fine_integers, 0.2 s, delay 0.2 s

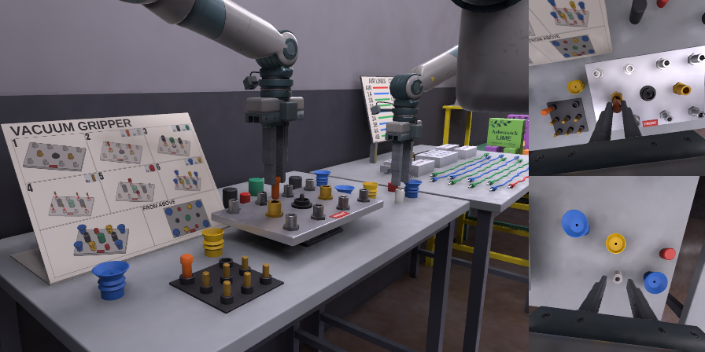R 412 -353 70, 0 0 -100, 0 -100 0, 47. L 467 126 144, 0 0 -100, 0 -100 0, 20. Base. Camera -118 797 340, 66 -72 -21, -74 -68 0
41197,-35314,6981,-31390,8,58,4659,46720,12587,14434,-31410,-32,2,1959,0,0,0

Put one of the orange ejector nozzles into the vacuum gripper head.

41207,-35320,6973,-31400,6,36,4659,46986,12679,13450,-31410,-33,4,986,-3,5,-1
